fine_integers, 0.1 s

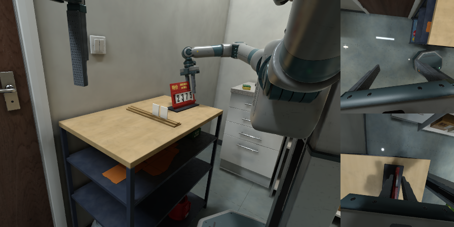R 501 -460 92, -24 8 -97, -92 31 26, 29. L 446 585 305, 0 0 -100, 0 -100 0, 128. Base. Camera 173 766 369, 34 -88 -33, -92 -38 7
50074,-46013,9208,17393,-24117,-3146,2896,44564,58490,30472,31403,-2,-37,12800,0,0,0

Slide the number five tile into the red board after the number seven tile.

48897,-47597,9336,17554,-24490,-3707,2896,44555,58492,30478,31407,-2,-17,12800,-7,1,3
